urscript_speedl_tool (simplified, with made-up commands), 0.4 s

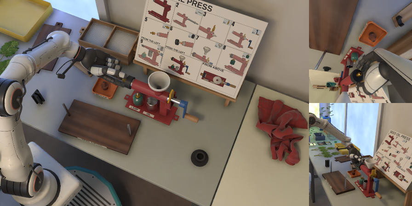R -132 1151 700, 91 1 -42, 14 93 34, 47, tips 10 31 175, 36 99 178, 8 100 178, -14 59 81, -32 59 73. Base. Camera 1307, 0 89 46, 100 0 0

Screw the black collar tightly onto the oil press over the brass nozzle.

speedl(in_tool([-0.024, -0.056, -0.147, 0.00, 0.00, 0.00]), a=5)
rq_move(123)
set_thumb([0.025, -0.023, 0.003])
set_index([-0.005, 0.027, 0.000])
set_middle([0.000, 0.029, 0.000])
set_ring([0.000, -0.003, 0.021])
set_little([0.002, -0.008, 0.017])
set_base([0.000, 0.000, 0.000])
